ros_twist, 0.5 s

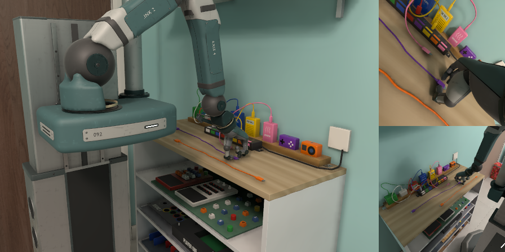R 64 484 -3, -1 0 -100, 5 100 0, 9, tips 18 30 107, 17 64 108, 6 43 73. Base. Camera 813 -273 376, -78 58 -24, 60 80 1

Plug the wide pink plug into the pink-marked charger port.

twist: {linear: {x: -0.035, y: 0.023, z: 0.069}, angular: {x: 0.00, y: 0.04, z: 0.00}}
gripper: {position: 0.011}
thumb: {thumb_x: 0.000, thumb_y: 0.000, thumb_z: 0.000}
index: {index_x: 0.000, index_y: 0.003, index_z: -0.002}
middle: {middle_x: 0.000, middle_y: 0.000, middle_z: 0.000}
cmd_vel: {linear: {x: 0.000, y: 0.000}, angular: {z: 0.000}}
